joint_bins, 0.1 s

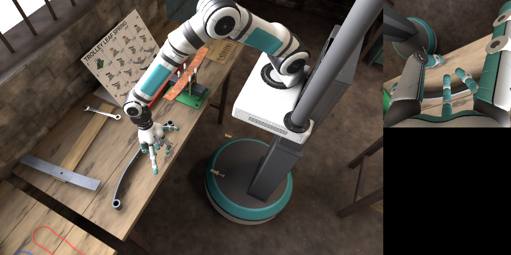R joints -45 46 95 23 53 18, 374 421 967, -36 8 -93, 92 19 -34, 39, tips 0 -28 147, 113 -37 129, 16 22 147, -17 22 147, -113 -37 129. Torso joints 810. Base. Camera 30 793 1923, 25 -47 -85, -88 -47 0

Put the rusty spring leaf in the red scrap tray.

125 124 138 133 127 117 63 128 128 128 128 128 128 128 128 128 128 128 128 128 128 128 128 128 128 128
